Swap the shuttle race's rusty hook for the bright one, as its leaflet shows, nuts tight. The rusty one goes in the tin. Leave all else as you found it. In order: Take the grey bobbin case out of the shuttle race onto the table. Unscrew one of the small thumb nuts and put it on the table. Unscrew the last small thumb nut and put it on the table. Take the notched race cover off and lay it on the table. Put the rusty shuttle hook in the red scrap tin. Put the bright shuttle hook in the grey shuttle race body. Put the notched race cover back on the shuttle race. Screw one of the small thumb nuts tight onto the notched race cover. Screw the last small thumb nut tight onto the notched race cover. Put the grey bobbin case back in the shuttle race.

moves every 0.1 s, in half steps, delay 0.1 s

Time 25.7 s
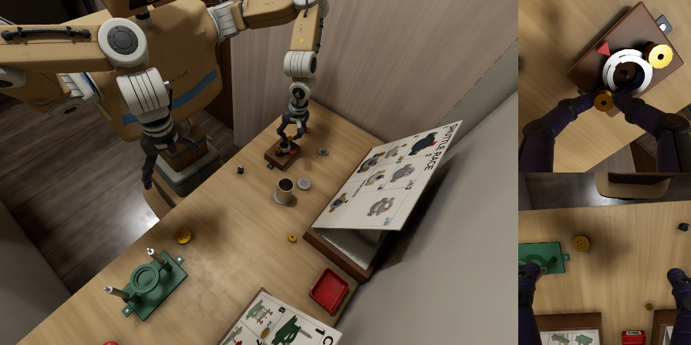C558 R453638335500600500571500570126t500426646i500574647e397564336 L537688405499600500401500483017t500516646i500483646e538592454

L497498501500494500500i500515494
L497496501500456500500t500491497i500512496
L497496503501412498500t500495499i500508498
L497496503501394498500i500507498
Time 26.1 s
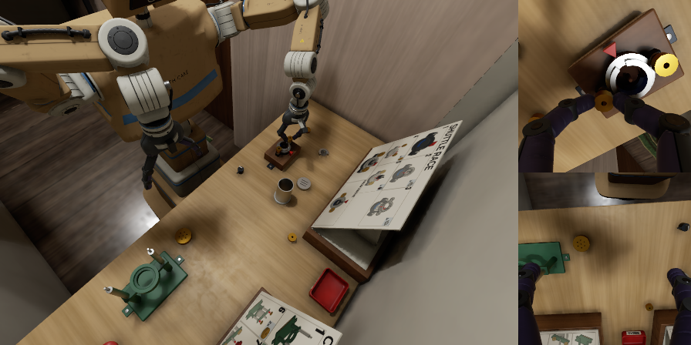C558 R453638335500600500571500570126t500426646i500574647e397564336 L537688405499600500408500461016t500516645i500483646e539593454

L497496501500390500500t500494498i500509497
L497498501500388500500t500493497i500511496
L497498501500388500500t500492497i500513496
L497498503500388500500t500491497i500514495e503512497
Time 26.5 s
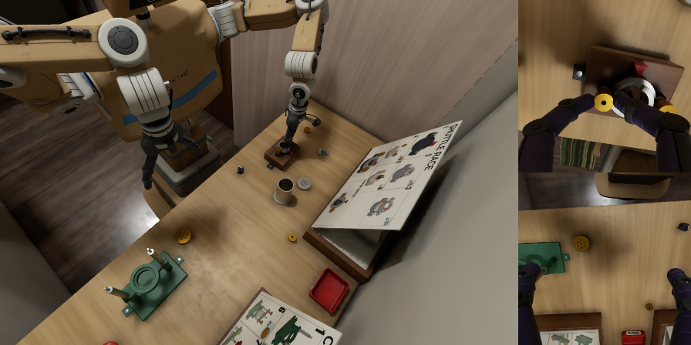C558 R453638335500600500571500570126t500426646i500574647e397564336 L537688405500600500466500406016t500516646i500483646e541596455

L497498501500388500500t500490496i500516494
L496498501500390500500i500515494
L496498501500390500500e498498495
L496498501500390500500
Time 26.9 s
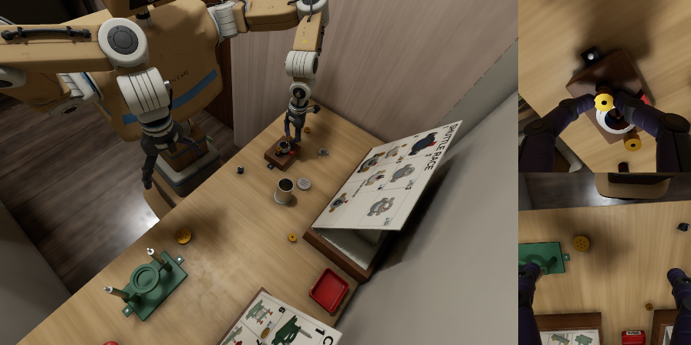C558 R453638335500600500571500570126t500426646i500574647e397564336 L537688406500600500557500418016t500516646i500484646e542598456

L496496501500392500500e498502493
L497496501502388501500e496496492
L497496501500388500500
L496498501500390500500e501508496
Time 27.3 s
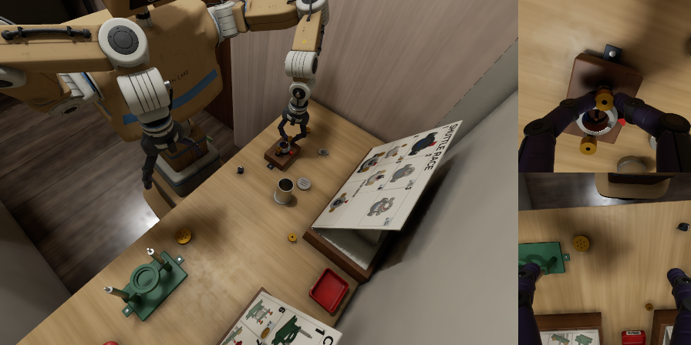C558 R453638335500600500571500570126t500426646i500574647e397564336 L537688406500600500599500485015t500516646i500485646e541598456

L496498501500388500500e498498495
L496496501500390500500
L497496501500390500500e501506496
L497498501499388502500e498498495
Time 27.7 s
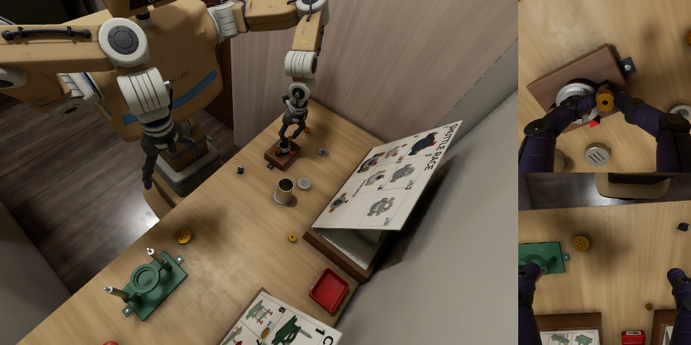C558 R453637335500600500571500570126t500426646i500574647e397564336 L537688406500600500577500564015t500516646i500485646e542598455

L496498501500390500500
L496496501500388500500e499504496
L497498501500390500500t500489495i500513495e499498497
L497498501500388500500
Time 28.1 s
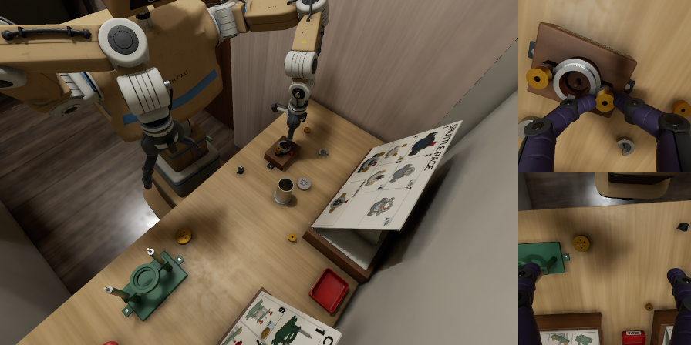C558 R453638335500600500571500570126t500426646i500574647e397564336 L537688406500600500516500599015t500516646i500485646e541598455

L497496501500396500500
L497496501500434500500
L496498501500478500500
hold
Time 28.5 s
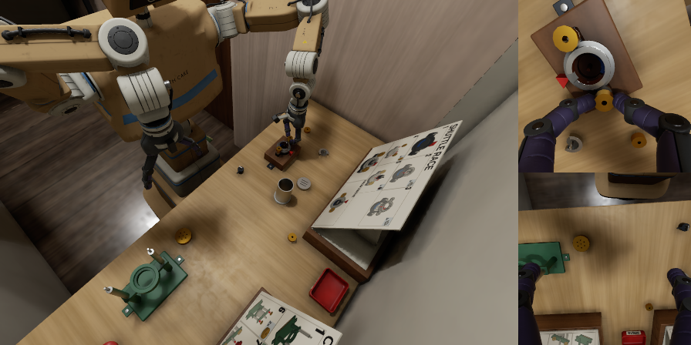C558 R453638335500600500571500570126t500426646i500574647e397564336 L537688406500600500457500590015t500516645i500484646e542600455

hold
Lt500492497i500510496
L497496501t500497499i500504499
Lt500501500i500499500
Lt500503500i500497500
Lt500503500i500497500
hold
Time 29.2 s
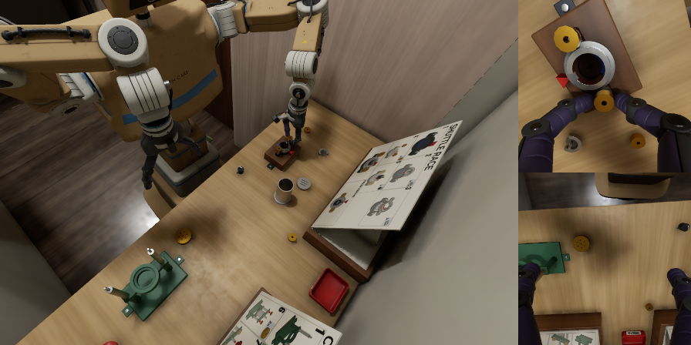C558 R453638335500600500571500570126t500426646i500574647e397564336 L537688406500600500458500591021t500518645i500481646e542600456

Lt500502500
Lt500502500i500499500
L497498501500508500500i500499500
L497498501500546500500t500502500i500499500e497492497
L497496501498586499500
L497496501498606499500i500499500e493484495
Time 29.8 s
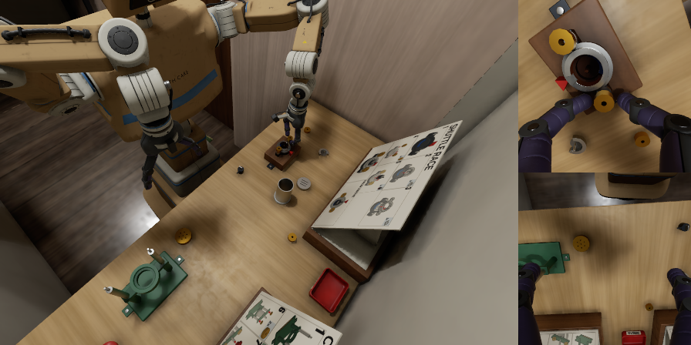C558 R453638335500600500571500570126t500426646i500574647e397564336 L537688406500600500480500598026t500522645i500479646e541598456

L500496500500610500500
L500498500500612500500
L497498501500612500500
L497496501500610500500e490482492
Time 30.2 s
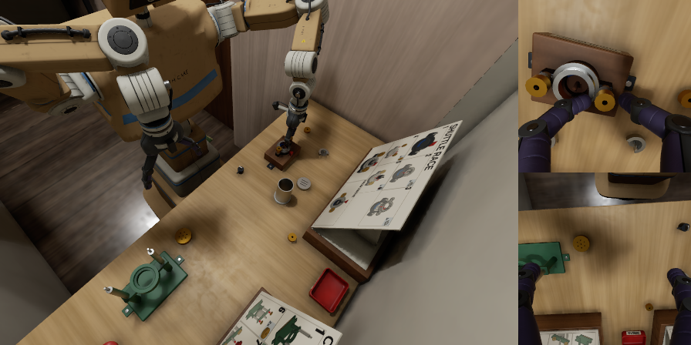C558 R453638335500600500571500570126t500426646i500574647e397564336 L537688406500600500550500587027t500522645i500479646e541596455

L497496501500610500500
L497496501500610500500
L497498501498610499500e499502496
L497498501498610499500
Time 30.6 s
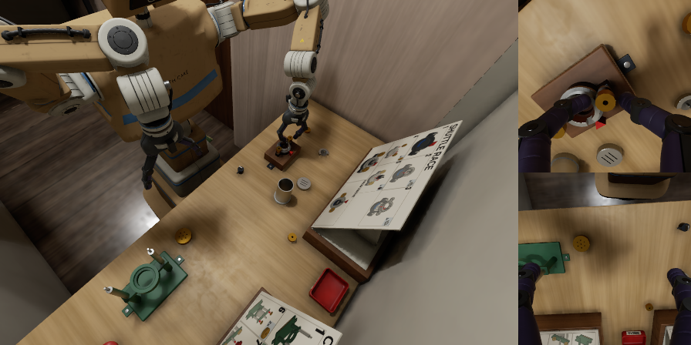C558 R453638335500600500571500570126t500426646i500574647e397564336 L537688406499600500598500521027t500522645i500478646e539593454

L497498501500608500500e501506496
L497496501501610498500
L499496502499608497500
L497496501498610499500e503506499
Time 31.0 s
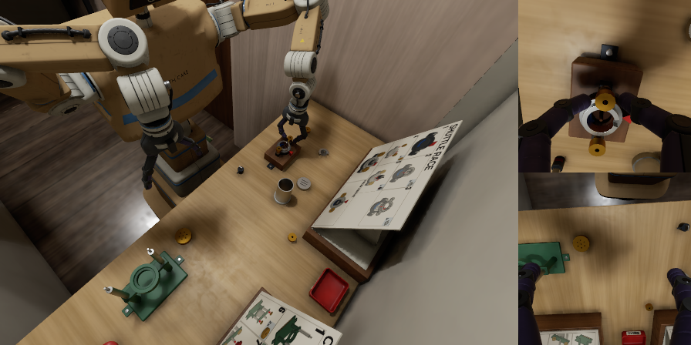C558 R453638335500600500571500570126t500426646i500574647e397564336 L537688406500600500582500442027t500522645i500478646e539593454

L497498501500612500500
L499498502500608500500e499504496
L497496501500610500500
L497496501500612500500
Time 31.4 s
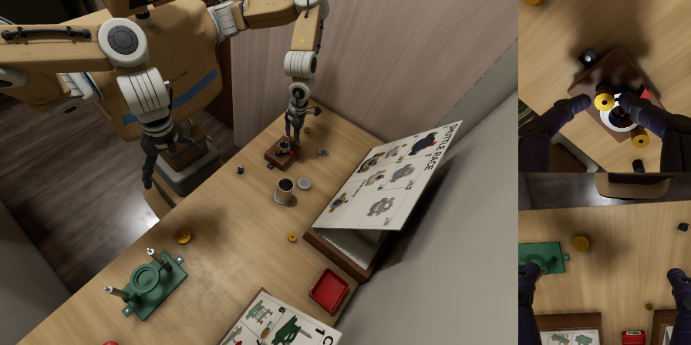C558 R453638335500600500571500570126t500426646i500574647e397564336 L537688406500600500503500400027t500522645i500478646e539593455

L497498501500612500500e501506496
L497498501498612499500
L497498501498610499500
L497496501500610500500e501506496
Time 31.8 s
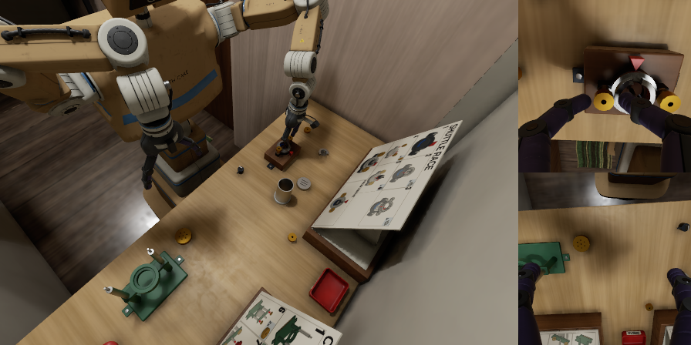C558 R453638335500600500571500570126t500426646i500574647e397564336 L537688406500600500435500424027t500522645i500478646e539593455

L497496501500604500500
L499498502500562500500
L497498501500522500500
hold
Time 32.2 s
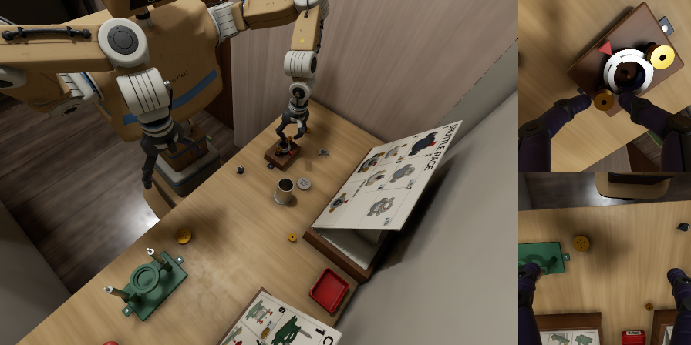C558 R453638335500600500571500570126t500426646i500574647e397564336 L537688406500600500401500483027t500522645i500478646e539593455

hold
Lt500496500i500504500
hold
Li500504500
Lt500496500i500504500
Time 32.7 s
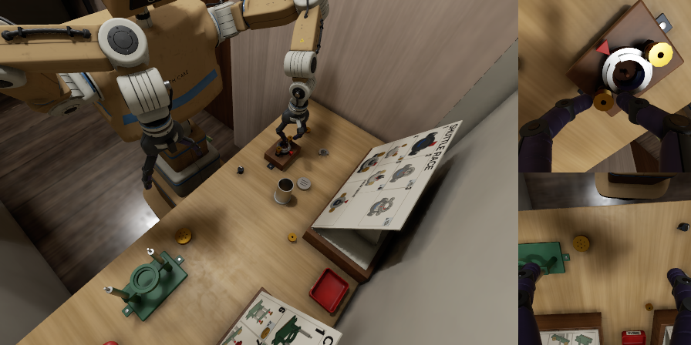C558 R453638335500600500571500570126t500426646i500574647e397564336 L537688406499600500401499483020t500518645i500481646e539593455

Li500499500
Lt500496501i500499500
Lt500498499i500506498
Lt500494497i500513496
L500498500501492498500t500491496i500518494
L498496499500454500500t500491496i500516494
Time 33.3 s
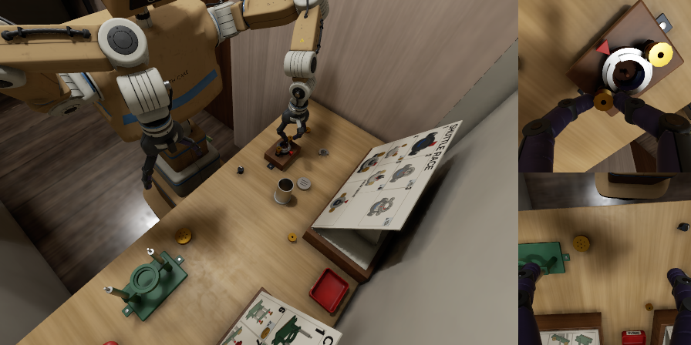C558 R453638335500600500571500570126t500426646i500574647e397564336 L537688406500600500402500483016t500516645i500483646e539593455

L497496501500412500500t500490496
L497496501500392500500
L497496501500390500500
L498496499501390498500
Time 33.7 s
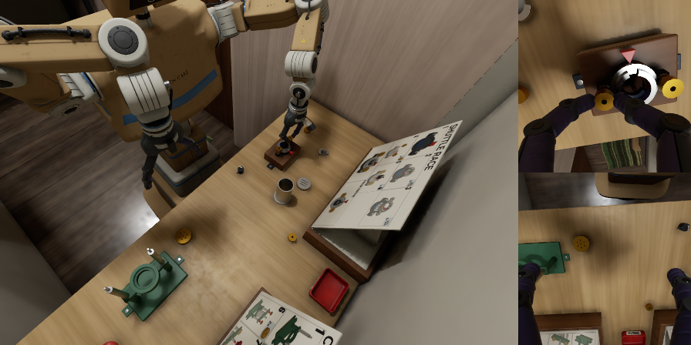C558 R453638335500600500571500570126t500426646i500574647e397564336 L537688406499600500432500427016t500516645i500484646e540595455

L497498501501390498500e503510497
L497498501500390500500
L497496501500388500500e501504498
L499496502500388500500e498498495
